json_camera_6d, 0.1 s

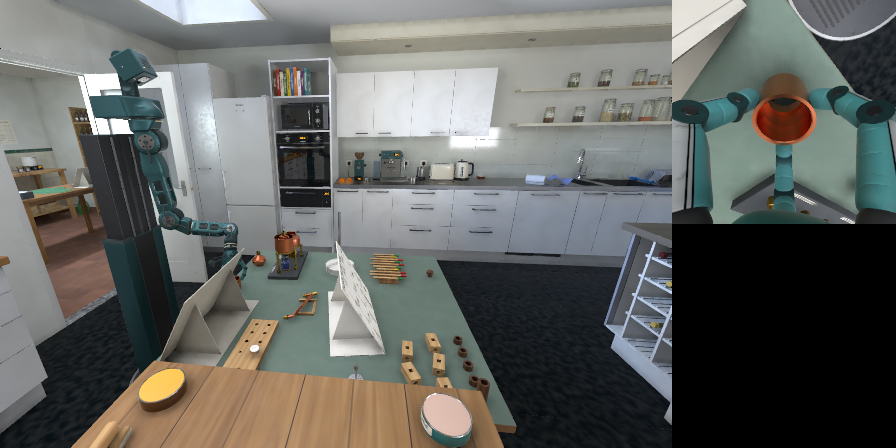R -498 274 1406, 2 95 31, -16 -30 94, 53, tips 0 -35 152, 30 18 152, -30 17 152. Base. Camera 744, -1 -95 -31
{"arm": {"position": [-0.498, 0.274, 1.406], "rotation": [-0.987, 0.064, -0.147, -0.160, -0.303, 0.939], "gripper": 0.053, "thumb": [0.000, -0.035, 0.152], "index": [0.030, 0.018, 0.152], "middle": [-0.030, 0.017, 0.152]}, "base": [0.000, 0.000, 0.000]}

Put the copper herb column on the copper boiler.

{"arm": {"position": [-0.498, 0.274, 1.406], "rotation": [-0.987, 0.064, -0.147, -0.160, -0.303, 0.939], "gripper": 0.036, "thumb": [0.000, -0.008, 0.141], "index": [-0.002, -0.002, 0.135], "middle": [0.003, -0.002, 0.134]}, "base": [0.000, 0.000, 0.000]}
